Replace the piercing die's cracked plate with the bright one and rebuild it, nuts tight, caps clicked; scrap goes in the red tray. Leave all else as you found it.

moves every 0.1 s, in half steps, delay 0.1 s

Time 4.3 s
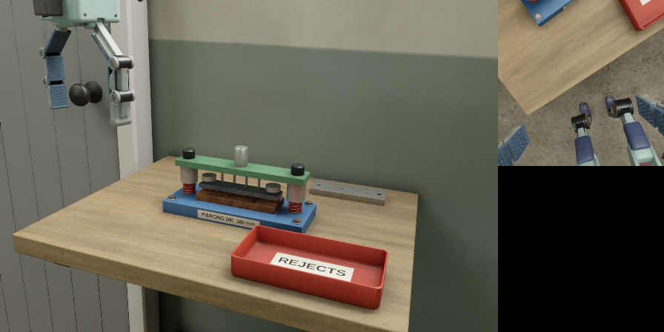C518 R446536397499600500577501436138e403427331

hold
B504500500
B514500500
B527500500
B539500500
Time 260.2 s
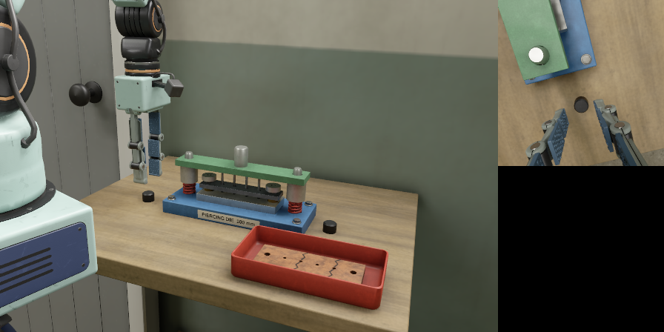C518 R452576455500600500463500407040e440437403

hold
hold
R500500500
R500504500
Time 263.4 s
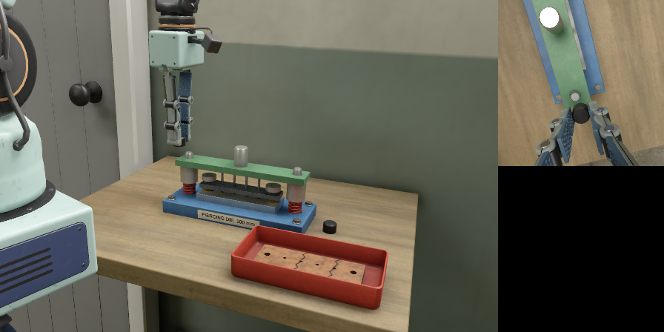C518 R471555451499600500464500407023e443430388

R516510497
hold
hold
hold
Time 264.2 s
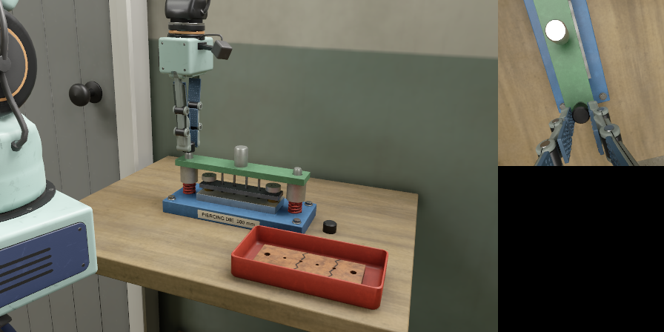C518 R473558451499600500464500407023e444431390

R500522500
R500522500
R498524501
R498530501
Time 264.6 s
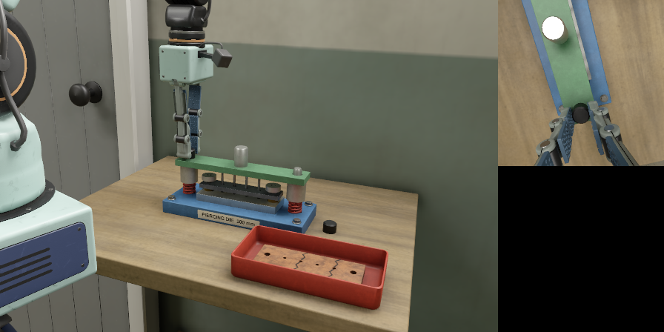C518 R473561451500600501464500407023e445432392

R498532501
hold
hold
hold
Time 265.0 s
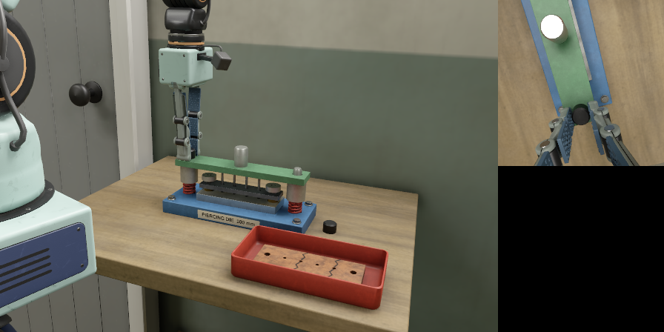C518 R473562451500600501464501407023e445432393

R498510501
R498498501
R498494501500500500500
hold
hold
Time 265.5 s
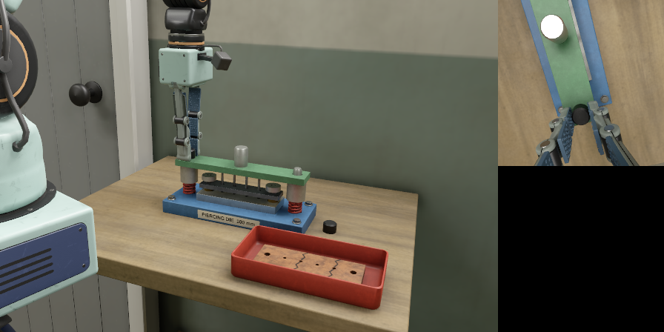C518 R473562451500600500464500407023e445432392

R498494501500500500517
hold
hold
hold
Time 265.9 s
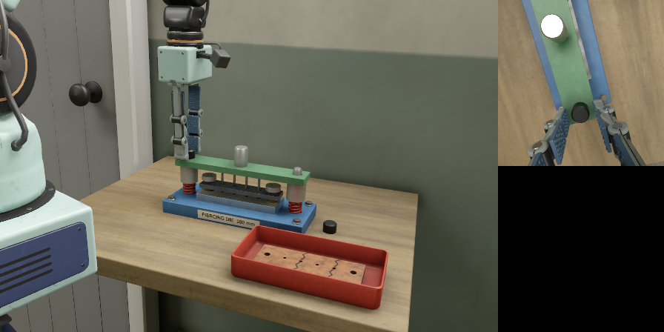C518 R473561451500600500464500407040e444432392

R502494499
R500478500
R508460498
R519444492
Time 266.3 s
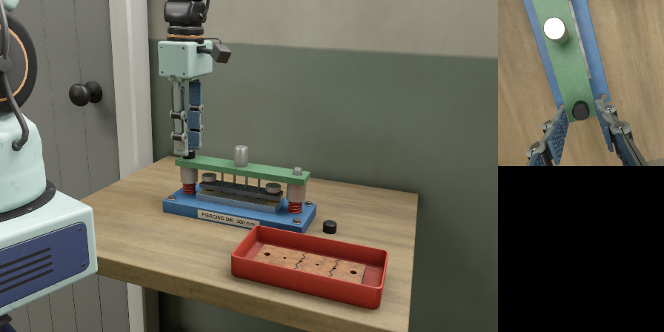C518 R473556451500600501464501407040e443431389

R537440485
R556440479
R572448474
R584460468
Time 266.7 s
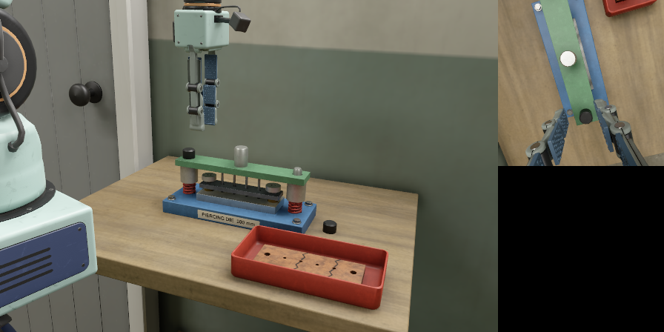C518 R485543447500600501464501407040e444429382

R588476465
R590490465
R590506467
R588520467
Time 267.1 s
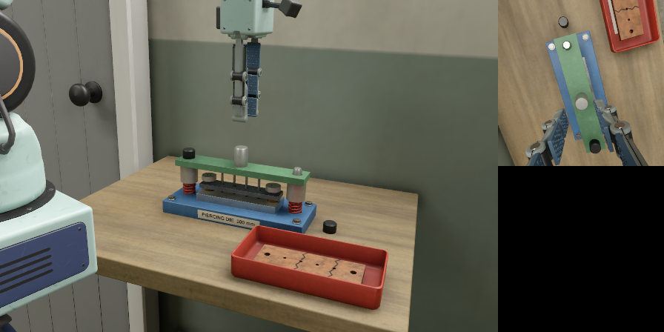C518 R505540439499600501464501407040e450430383

R584532468
R583542469
R577552473499500498500
R572562474e558532520
